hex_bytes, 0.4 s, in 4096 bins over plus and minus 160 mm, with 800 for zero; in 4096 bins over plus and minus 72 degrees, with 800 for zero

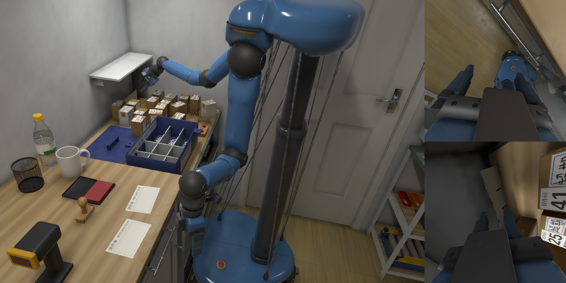R -388 697 1673, -65 74 15, 69 66 -28, 36. L -19 759 624, 0 100 0, -38 0 93, 94. Base. Camera 1639, 3 53 85, 100 -6 0

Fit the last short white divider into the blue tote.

7847DCA457D47F77479E1800800800800800800000800800800
